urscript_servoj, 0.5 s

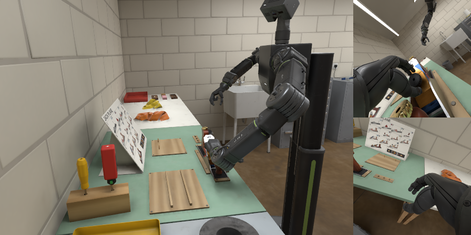R joints 51 101 -84 138 52 -22 58, 347 -282 1027, -3 38 -93, 100 9 0, 32, tips 12 17 104, 20 62 105, 5 62 106, -8 34 56, -18 34 49. L joints 37 70 -88 86 7 58 38, 373 244 919, 18 -68 -71, -19 68 -71, 41, tips 12 -13 104, 20 -66 105, 5 -66 106, -8 -34 56, -18 -33 50. Torso joints 843. Base. Camera 381 1232 1357, 15 -95 -27, -99 -14 -3
servoj([0.8951, 1.7704, -1.4695, 2.4026, 0.9073, -0.3918, 1.0130]) # right
rq_move(153) # right
set_thumb([0.012, 0.017, 0.104]) # right
set_index([0.020, 0.062, 0.105]) # right
set_middle([0.005, 0.062, 0.106]) # right
set_ring([-0.008, 0.034, 0.056]) # right
set_little([-0.018, 0.034, 0.049]) # right
servoj([0.6465, 1.2184, -1.5285, 1.5062, 0.1151, 1.0122, 0.6612]) # left
rq_move(126) # left
set_thumb([0.012, -0.013, 0.104]) # left
set_index([0.020, -0.066, 0.105]) # left
set_middle([0.005, -0.066, 0.106]) # left
set_ring([-0.008, -0.034, 0.056]) # left
set_little([-0.018, -0.033, 0.050]) # left
set_torso([0.843])
set_base([0.000, 0.000, 0.0000])

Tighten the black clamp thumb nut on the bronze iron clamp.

servoj([0.8954, 1.7683, -1.4686, 2.4015, 0.9078, -0.3937, 1.0132]) # right
rq_move(151) # right
set_thumb([0.012, 0.016, 0.104]) # right
set_index([0.020, 0.061, 0.105]) # right
set_little([-0.018, 0.033, 0.048]) # right
servoj([0.5519, 1.2840, -1.4989, 1.6392, 0.3677, 0.8151, 0.7272]) # left
rq_move(209) # left
set_thumb([0.012, -0.021, 0.104]) # left
set_index([0.020, -0.057, 0.105]) # left
set_middle([0.005, -0.058, 0.106]) # left
